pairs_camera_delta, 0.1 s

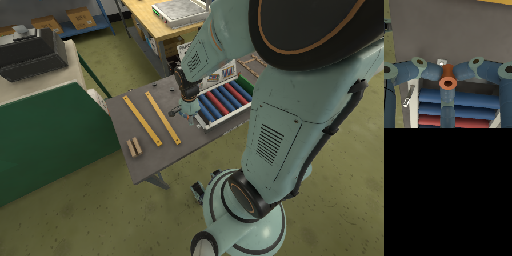R -13 -47 637, 0 50 87, -17 -86 49, 13, tips 0 -15 132, 13 7 132, -12 6 132. Base. Head -31 60. Camera 645, 0 -50 -87

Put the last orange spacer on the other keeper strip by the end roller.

position x=+52 y=-2 z=-10 rotation rx=+0.0 ry=+0.2 rz=-0.7 grip=-13 thumb thumb_x=+0 thumb_y=+4 thumb_z=-2 index index_x=-7 index_y=-4 index_z=-5 middle middle_x=+7 middle_y=-3 middle_z=-4 | head pan=+0.1 tilt=+0.0
